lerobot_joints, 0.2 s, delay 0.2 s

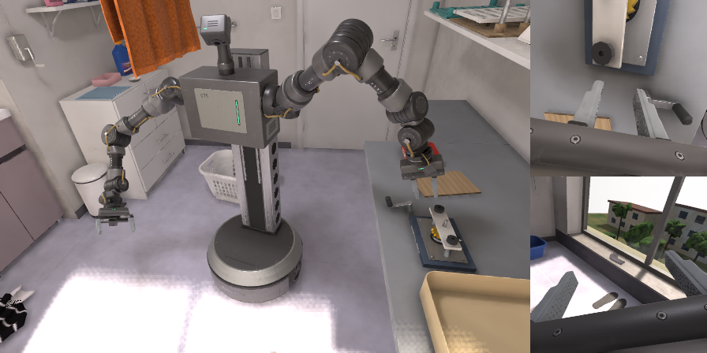R joints 35 56 -87 80 30 35 -142, 539 -303 706, 60 80 -7, 74 -53 41, 110. L joints -38 147 -75 108 22 11 -58, 214 759 921, -2 32 -95, 8 -94 -32, 38. Torso joints 632. Base. Camera 1077 644 1514, -74 -37 -56, -41 91 -7
{"right_j1.pos": 34.7, "right_j2.pos": 56.3, "right_j3.pos": -86.7, "right_j4.pos": 79.9, "right_j5.pos": 30.0, "right_j6.pos": 35.1, "right_j7.pos": -141.8, "right_grip.pos": 100, "left_j1.pos": -37.7, "left_j2.pos": 146.5, "left_j3.pos": -74.6, "left_j4.pos": 107.8, "left_j5.pos": 21.7, "left_j6.pos": 10.8, "left_j7.pos": -58.2, "left_grip.pos": 35, "t1.pos": 631.7, "forward.pos": 0.0, "left.pos": 0.0, "turn_left.pos": 0.0}

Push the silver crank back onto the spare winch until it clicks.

{"right_j1.pos": 34.7, "right_j2.pos": 56.5, "right_j3.pos": -86.8, "right_j4.pos": 80.3, "right_j5.pos": 30.0, "right_j6.pos": 34.9, "right_j7.pos": -141.9, "right_grip.pos": 100, "left_j1.pos": -23.3, "left_j2.pos": 142.3, "left_j3.pos": -62.1, "left_j4.pos": 121.1, "left_j5.pos": -8.8, "left_j6.pos": -11.9, "left_j7.pos": -15.0, "left_grip.pos": 35, "t1.pos": 631.3, "forward.pos": 0.0, "left.pos": 0.0, "turn_left.pos": 0.0}
